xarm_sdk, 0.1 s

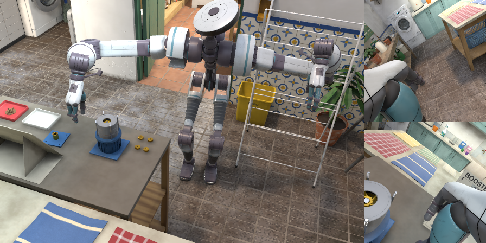R 702 -552 183, -1 0 -100, 100 -7 -1, 29, tips 22 23 154, 22 90 155, 9 54 92. L 416 527 258, 0 0 -100, -100 0 0, 119, tips 21 14 152, 30 -130 154, 6 -130 154. Base. Camera 1956 128 1253, -77 -11 -63, -17 98 4
right.set_servo_cartesian([702.0, -552.1, 182.9, -179.6, 0.1, 85.9])
right.set_gripper_position(204)
right.move_thumb(21.6, 23.2, 153.7)
right.move_index(22.0, 90.0, 154.9)
right.move_middle(8.9, 54.2, 92.5)
left.set_servo_cartesian([415.8, 527.3, 258.0, -179.9, -0.1, -90.0])
left.set_gripper_position(850)
left.move_thumb(21.4, 13.5, 151.9)
left.move_index(29.9, -129.6, 153.6)
left.move_middle(5.8, -130.1, 154.5)
base.move(0.0, 0.0, 0.0)

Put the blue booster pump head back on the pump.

right.set_servo_cartesian([701.4, -603.4, 152.7, -179.8, -0.1, 87.3])
right.set_gripper_position(185)
right.move_thumb(21.5, 24.1, 152.7)
right.move_index(22.5, 86.0, 154.4)
right.move_middle(8.9, 54.9, 92.3)
left.set_servo_cartesian([415.8, 527.3, 258.3, -180.0, 0.0, -90.0])
base.move(0.2, 0.0, 0.0)
